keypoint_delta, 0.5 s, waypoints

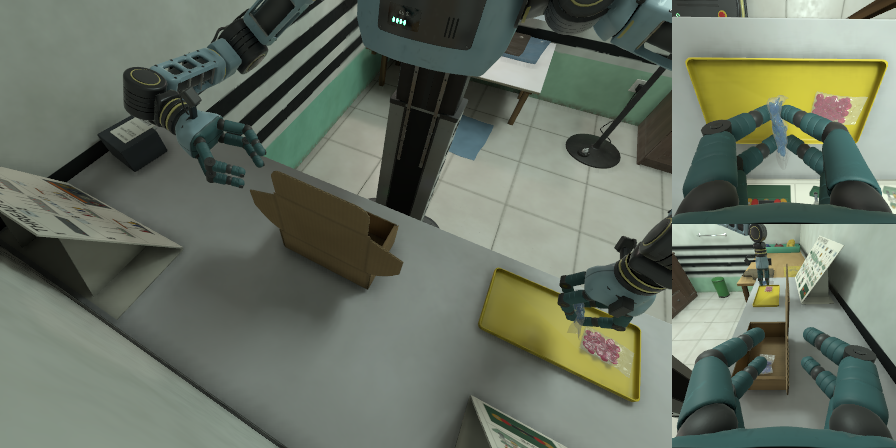R -160 412 412, 82 34 -46, -49 1 -87, 39, tips 18 -28 131, 19 28 131, -19 28 131, -19 -28 132. L 435 571 204, 0 100 0, 88 0 -48, 2, tips 18 3 128, 19 -15 128, -19 -10 126, -19 8 126. Base. Camera 653, -1 82 57, 100 1 0

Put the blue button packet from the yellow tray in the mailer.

R500501500503499503499499495t500500500i500501500m500500500r500500500 L500492499496499503504499499t500493496i500511496m500508496r500492496 B500500500
